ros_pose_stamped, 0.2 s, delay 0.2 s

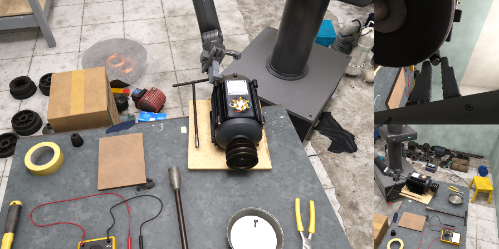R 511 -96 159, 82 57 0, -21 29 93, 15. Camera 1180 293 871, -50 -38 -78, -59 81 -1
pose: {position: {x: 0.5106, y: -0.0965, z: 0.1590}, orientation: {x: 0.209, y: 0.675, z: 0.556, w: 0.437}}
gripper: {position: 0.0153}

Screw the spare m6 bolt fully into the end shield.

pose: {position: {x: 0.5092, y: -0.0951, z: 0.1618}, orientation: {x: -0.043, y: 0.701, z: 0.373, w: 0.607}}
